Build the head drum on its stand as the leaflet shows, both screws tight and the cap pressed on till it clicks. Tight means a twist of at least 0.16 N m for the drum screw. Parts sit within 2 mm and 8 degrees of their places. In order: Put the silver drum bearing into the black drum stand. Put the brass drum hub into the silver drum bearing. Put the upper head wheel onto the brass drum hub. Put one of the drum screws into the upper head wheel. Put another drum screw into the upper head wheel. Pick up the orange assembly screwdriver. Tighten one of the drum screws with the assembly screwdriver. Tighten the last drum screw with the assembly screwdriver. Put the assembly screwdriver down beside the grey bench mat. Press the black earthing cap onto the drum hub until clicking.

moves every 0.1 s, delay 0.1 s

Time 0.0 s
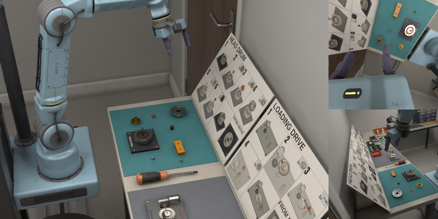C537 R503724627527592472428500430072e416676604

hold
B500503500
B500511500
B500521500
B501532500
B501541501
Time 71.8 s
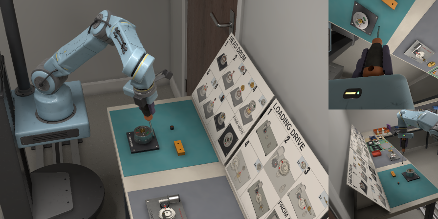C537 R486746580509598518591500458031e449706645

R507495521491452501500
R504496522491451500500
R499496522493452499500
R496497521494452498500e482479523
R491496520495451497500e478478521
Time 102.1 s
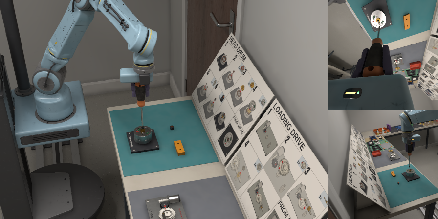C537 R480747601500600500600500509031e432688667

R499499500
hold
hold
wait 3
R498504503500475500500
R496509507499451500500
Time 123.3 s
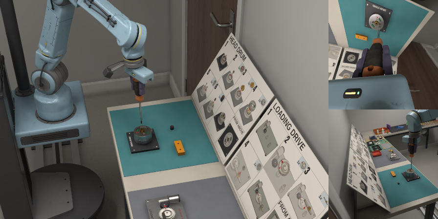C537 R470748609500600500421500562031e413680663

R498508493500451499500
R500508495499456499500
R501507497499475500500
R501506500500499500500
R500504502501524500500
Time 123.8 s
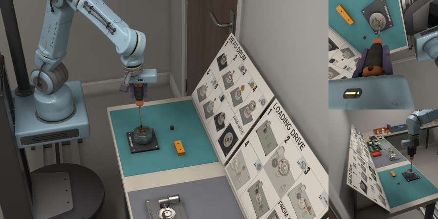C537 R470752606500600500400500499031e413680660

R499503505501542500500
R500503507500549500500
R501503507500550500500e504500511
R504503507500551501500e507501510
R505503507500551501500
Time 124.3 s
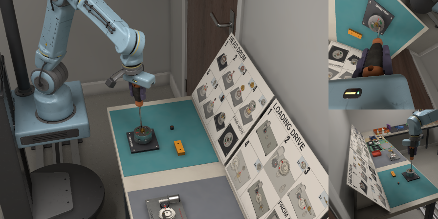C537 R470752609501600501428500570031e414680664

R505503505500551500500
R507503504500551500500
R507503503500552500500
R508503502500553500500
R508503500500555500500
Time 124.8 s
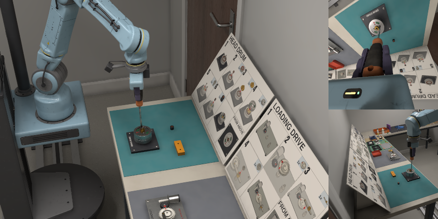C537 R473752611500600500514500599031e418681667

R508503499500556500500
R508503497500557500500
R507503494501558500500e521508509
R507504493500559501500
R505504492500560501500
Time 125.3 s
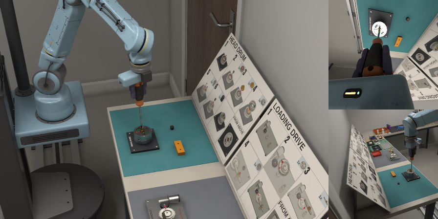C537 R477752610500600501593499537031e427684671

R502504491500560500500
R500504491500561500500
R500504492499561501500
R499504491500561502500e527517513
R496504492500561501500e528518514
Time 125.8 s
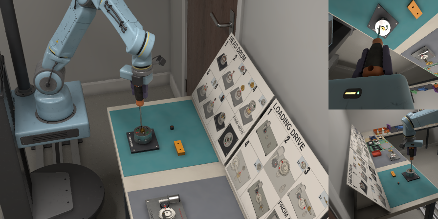C537 R478752606500600501575500434031e438691675

R494504494499560501500e527519514
R493504496499561501500e528521515
R494502498499549501500e523519512
R497498499499526501500
R499494500499497500500
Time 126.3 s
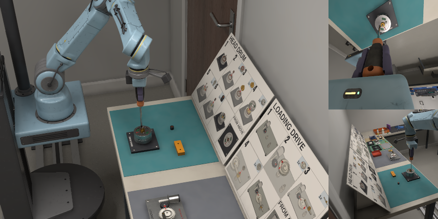C537 R475752603500600500487500401031e449699681

R504491501500468500500
R506489504500448500500
R507490505500442500500
R505492507500441500500
R504496507500441500500
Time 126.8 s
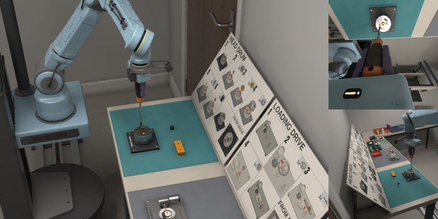C537 R477747605500600500558500419031e436689675

R502498508500442500500
R500499508500441500500
R499500508500441500500e481491494
R497500508500441500500e483492495
R495500508499442500500e482492495
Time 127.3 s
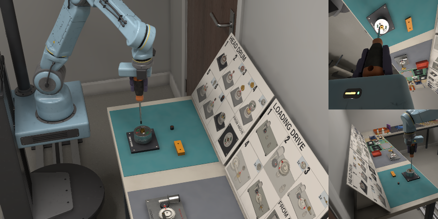C537 R478747609500600500599500516031e425684671

R493499506499444500500e482493495
R493499503500447500500e485494494
R493500502500448500500e487495494
R493500500500448500500
R493500499500448500500
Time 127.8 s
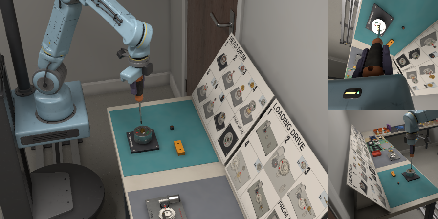C537 R474747611500600500538500593031e417681668

R494500497500449500500
R492499498499450499500
R493500497499450499500
R496499495500457500500
R499500497500475500500
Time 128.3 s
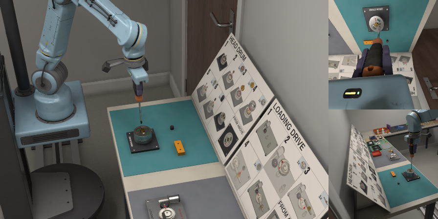C537 R470747610500600500447500585031e413680665

R500500499500492500500
hold
hold
hold
hold
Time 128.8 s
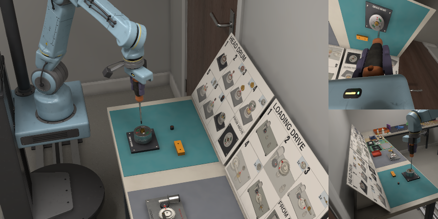C537 R470747609500600500436500577031e413680665

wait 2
R499504497500479500500
R498507494500459500500
R498509492500451500500
R500508493500451500500
R500508495499457499500
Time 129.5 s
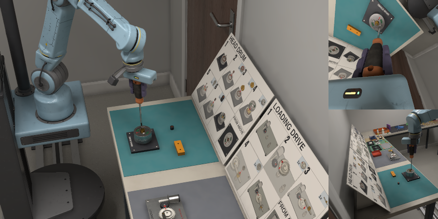C537 R470750607500600500404500529031e413680661

R500507496500475499500
R500506500500498500500
R500504504500524500500
R499502507500542500500
R500502506501549500500
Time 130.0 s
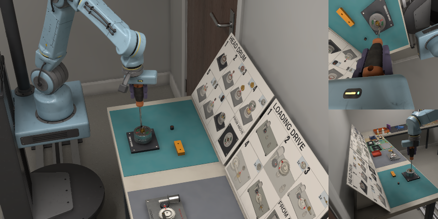C537 R470752607500600500402501522031e413680662

R502502507501551500500
R503502508500551500500
R504503507500550500500
R506502504501550500500e510502508
R507502504501552500500
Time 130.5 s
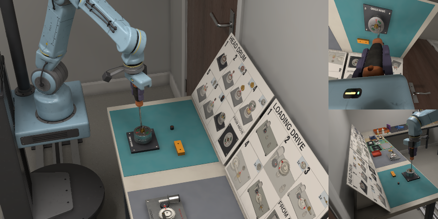C537 R471752610501600500458500591031e415680666

R509503503500553501500
R508503502500553500500
R508503500500553500500
R508503498500555500500
R508503497500557500500
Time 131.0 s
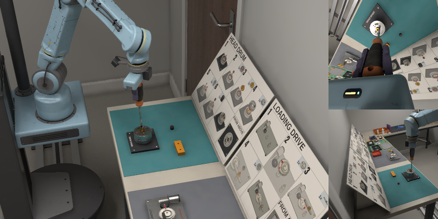C537 R475752611500600500552500586031e421682669

R507503495500559500500
R506503495499559500500
R504503492500560500500e523511511
R503503491500560500500e525513512
R502504491500560501500
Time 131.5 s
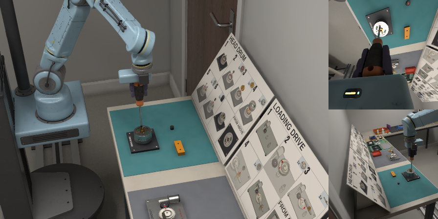C537 R477752608501600501600499494031e432687673

R500504492499560501500
R498504492499561501500
R496504492500560501500
R495504493500560501500
R493504496499561501500e529523515
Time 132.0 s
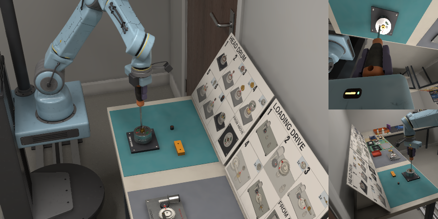C537 R477752604500600501540501408031e444695678

R494502497499550501500e525520514
R497497499499525501500e512510507
R499493501499497500500
R504490503499467500500
R506490503500448500500
